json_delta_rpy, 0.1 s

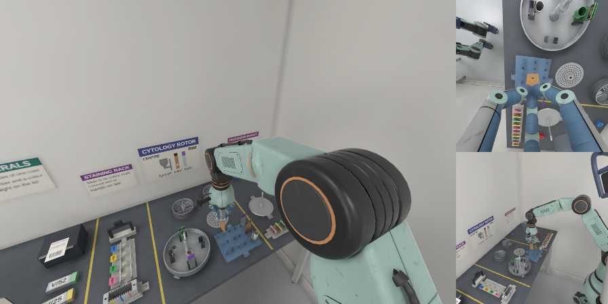R 500 184 200, -1 -1 -100, 100 -1 -1, 0, tips 0 -7 146, 7 4 146, -8 5 147. Base. Head -5 30. Camera 65 202 720, 87 -8 -49, -9 -100 0

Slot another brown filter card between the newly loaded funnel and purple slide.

{"arm": {"position": {"x": -5.8, "y": 10.8, "z": 0.8}, "rotation": {"roll": -0.1, "pitch": 0.0, "yaw": -10.3}, "middle": {"middle_x": -1.3, "middle_y": -0.9, "middle_z": 0.5}}}
